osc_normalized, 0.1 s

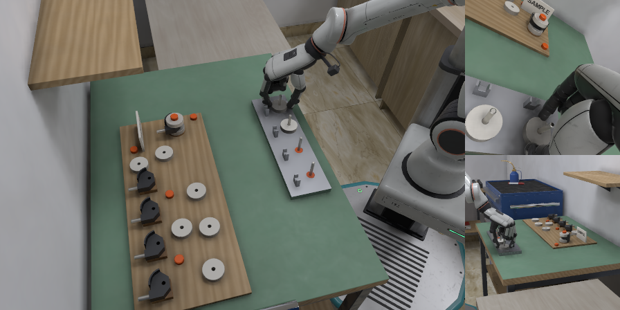R 85 -474 38, -1 0 -100, 45 -89 0, 25, tips 21 35 176, 22 98 178, 9 64 89, -14 61 80, -31 59 73. Base. Camera 889 -112 827, -53 -36 -77, -55 84 -1

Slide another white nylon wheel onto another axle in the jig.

[0.003, -0.001, 0.005, -0.001, 0.000, -0.007, 0.61, 0.000, -0.006, 0.000, 0.000, 0.000, 0.000, 0.000, 0.000, 0.000, 0.000, 0.000, 0.000, 0.000, 0.000, 0.000, 0.000, 0.000, 0.000]
